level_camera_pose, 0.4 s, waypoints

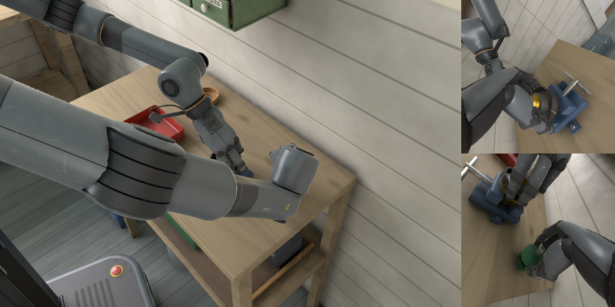R 106 723 592, 28 95 13, -24 -7 97, 41, tips 17 17 124, 26 77 125, 6 72 124, -14 43 56. L -41 701 641, 23 96 17, -59 -1 81, 73, tips 17 2 124, 27 -88 125, 6 -87 124, -13 -40 67. Base. Camera 788, -3 73 69, 100 4 0
R526681398528595513476493597041t500500500i500500500m500500500r500500500 L490675410523596517441499581073t500500500i500500500m500500500r500500500 B500500500

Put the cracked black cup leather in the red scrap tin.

R526681398528595513477493597025t502519497i499487497m500495499 L489675410523596517441499581054t500483501i499509500m500508499r500500495
